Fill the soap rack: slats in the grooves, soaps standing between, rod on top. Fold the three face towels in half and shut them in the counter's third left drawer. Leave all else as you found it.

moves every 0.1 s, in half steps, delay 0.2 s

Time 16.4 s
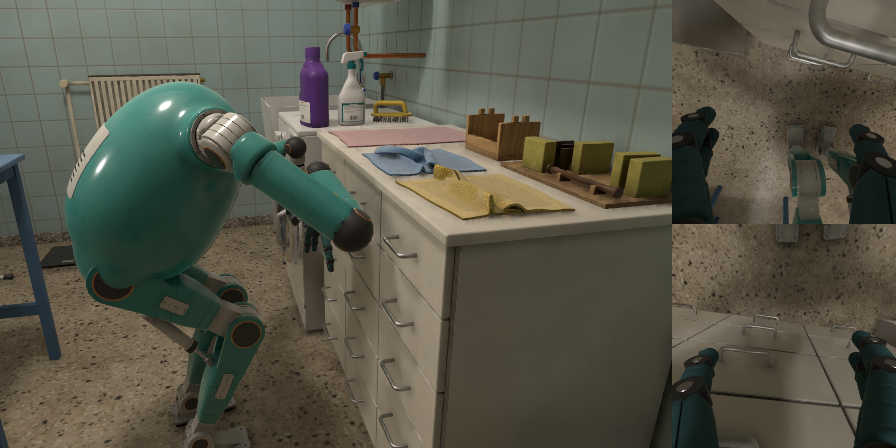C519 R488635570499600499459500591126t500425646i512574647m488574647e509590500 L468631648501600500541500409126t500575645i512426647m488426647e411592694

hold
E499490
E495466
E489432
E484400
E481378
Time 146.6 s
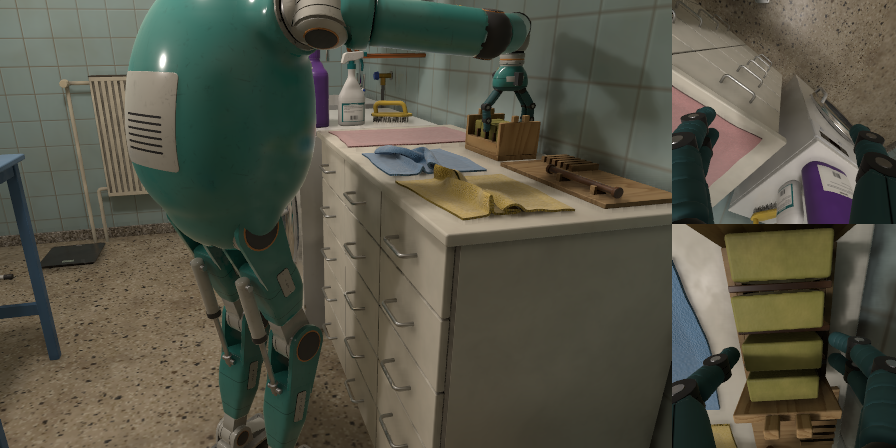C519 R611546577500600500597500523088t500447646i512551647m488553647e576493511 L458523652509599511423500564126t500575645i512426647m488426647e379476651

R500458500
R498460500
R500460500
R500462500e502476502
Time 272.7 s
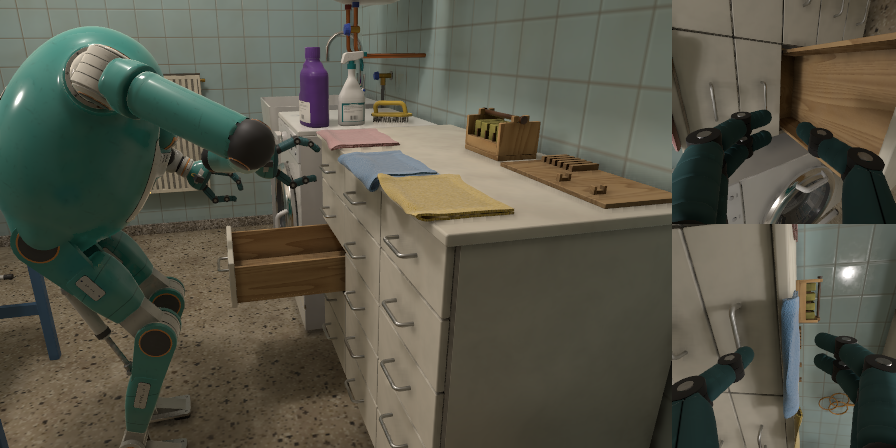C519 R485567558597512520512401502059t500461646i512538647m488538647e462540482 L424600614584551516450586489024t500521645i512480646m488480646e312575646

L553460500506498485500e522518398
L577446488505500481500
L587442482505500481500
L587442480505500481500
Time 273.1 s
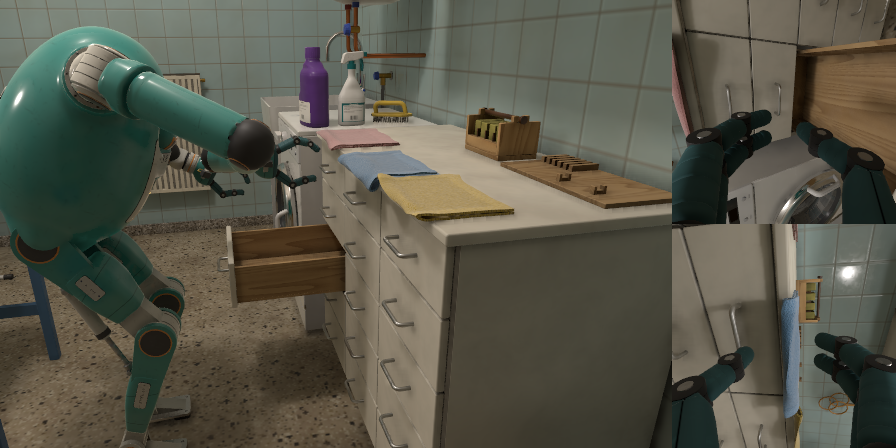C519 R485567558597512520512401502059t500461646i512538647m488538647e462540482 L432593614588544518457590491024t500521645i512480646m488480646e305575616

L587440480505500481500
L587442482505500481500
L586442484505500481500
L582446485504500482500
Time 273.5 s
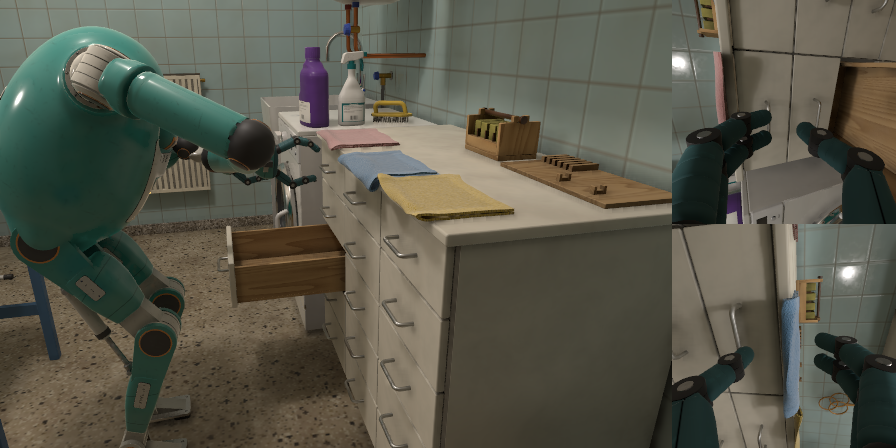C519 R485567558597512520512401502059t500461646i512538647m488538647e462540482 L451580610593531519470595494024t500521645i512480646m488480646e324586610

L572458490504500484500
L564470497503502486500e571516515
L562474500501502486500e568514524
L551478502501500488500e554508515
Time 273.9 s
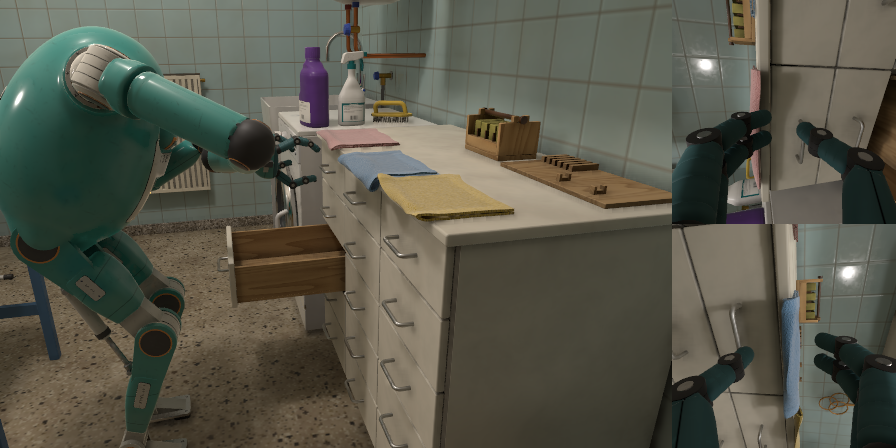C519 R485567558597512520512401502059t500461646i512538647m488538647e462540482 L469569607596517520483599497024t500521645i512480646m488480646e346592606

L527488500
hold
hold
hold
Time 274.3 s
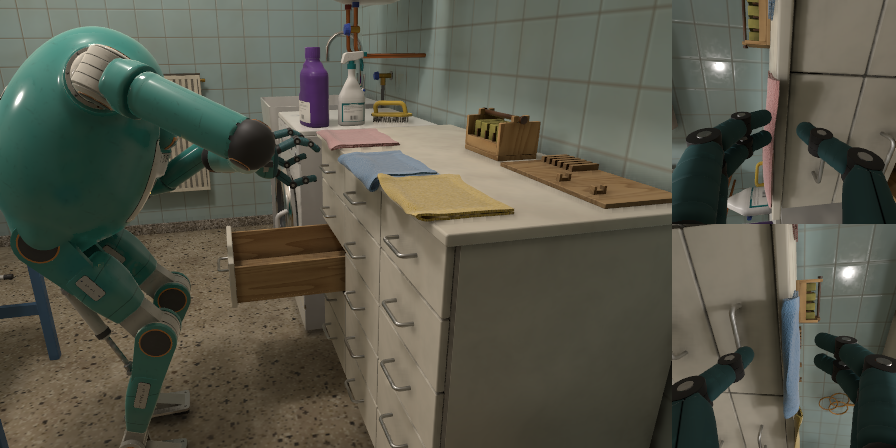C519 R485567558597512520512401502059t500461646i512538647m488538647e462540482 L476566607597512520488599497024t500521645i512480646m488480646e354593608

B500499500
B500495500
B500490500
B500484500
B500479500
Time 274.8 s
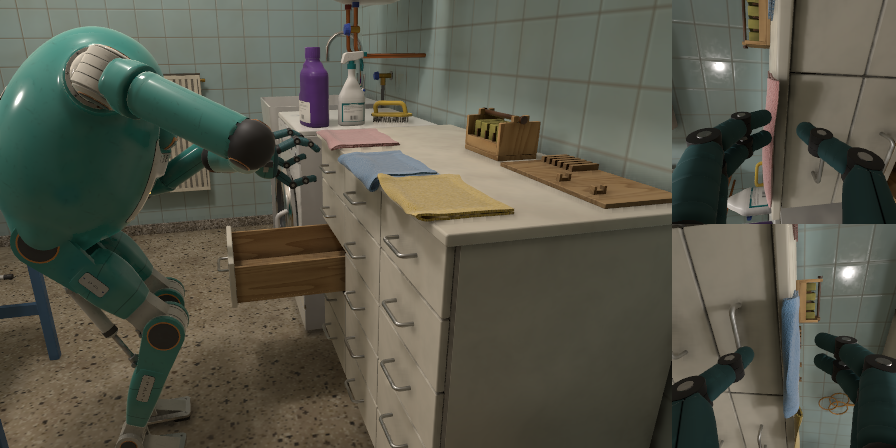C519 R485567557597512520512401502059t500461646i512538647m488538647e462540482 L476566606597512520488599497024t500521645i512480646m488480646e354593607

B500474500
B500470500
B500467500
B500465500
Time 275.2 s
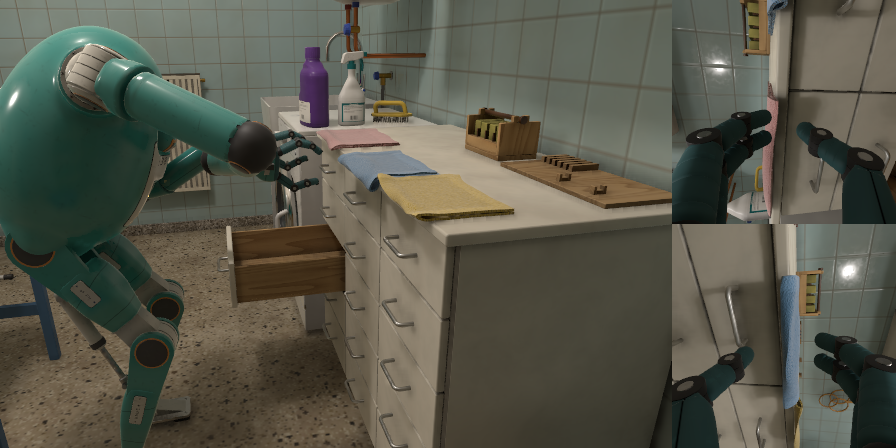C519 R487567549597512520512401502059t500461646i512538647m488538647e464540473 L478566598597512520488599497024t500521645i512480646m488480646e355593599

B500463500
B500463500
B500465500
B500467500
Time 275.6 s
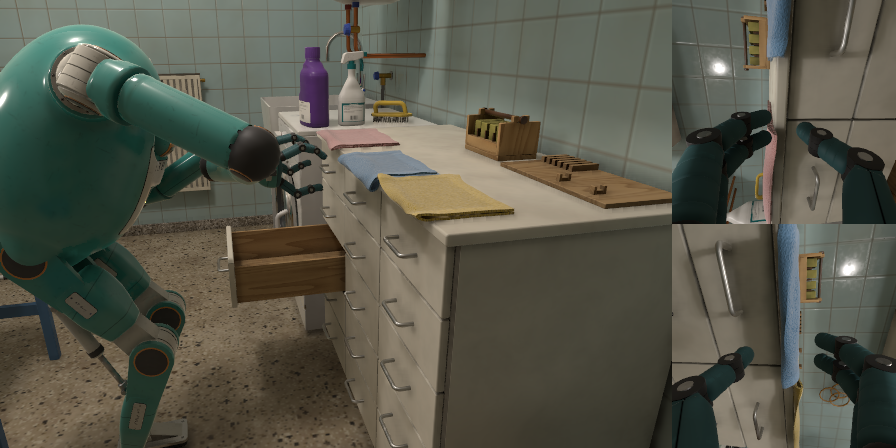C519 R491567534597512520512401502059t500461646i512538647m488538647e467540459 L481566583597512520488599497024t500521645i512480646m488480646e359593585

B500469500
B500472500
B499477500
B499482500
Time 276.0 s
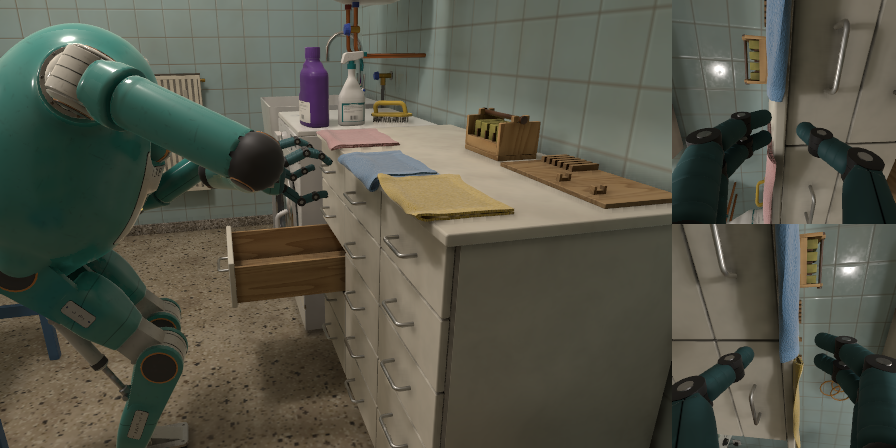C519 R494567518597512520512401502059t500461646i512538647m488538647e471540442 L485566568597512520488599497024t500521645i512480646m488480646e362593567

B500487500
B500493500
hold
hold
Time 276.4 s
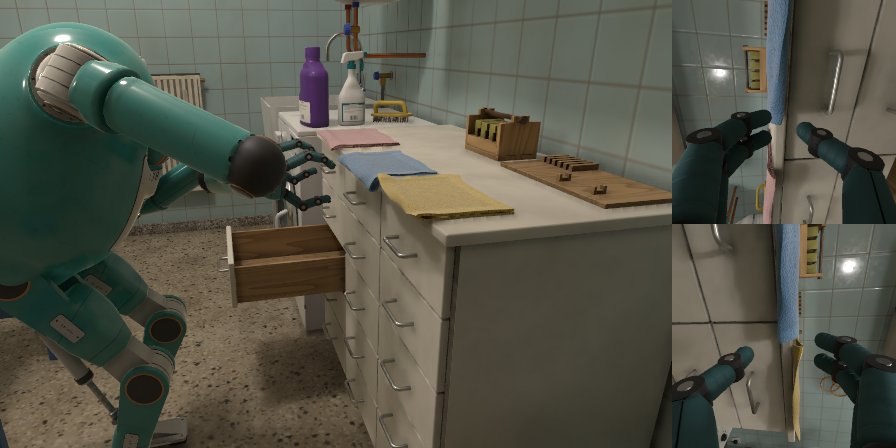C519 R495567511597512520512401502059t500461646i512538647m488538647e472540436 L486566560597512520488599497024t500521645i512480646m488480646e364593561

E500499
E500484
E500456
E500426
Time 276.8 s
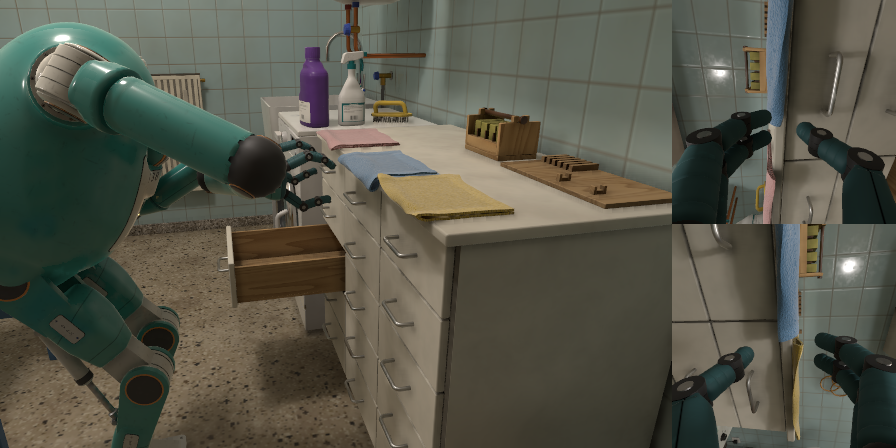C519 R495567512597512520512401502059t500461646i512538647m488538647e472540436 L486566561597512520488599497024t500521645i512480646m488480646e364593562

E500410
E500416
E500442
hold
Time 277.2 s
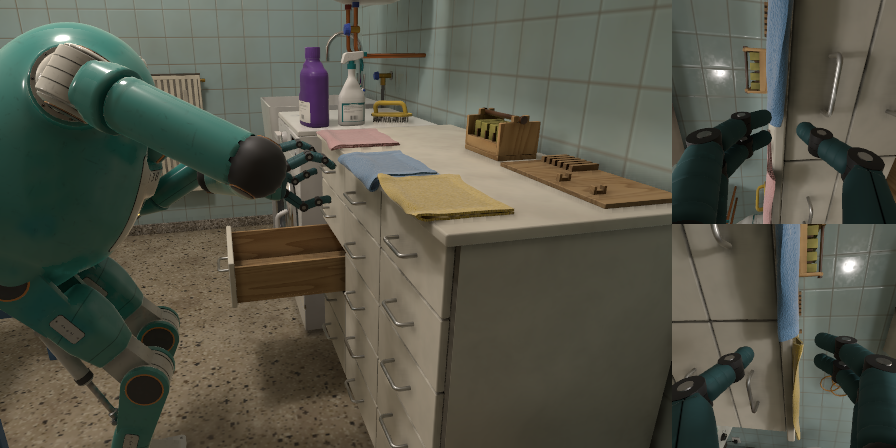C519 R495567511597512520512401502059t500461646i512538647m488538647e472540436 L486566560597512520488599497024t500521645i512480646m488480646e364593562

hold
hold
hold
hold
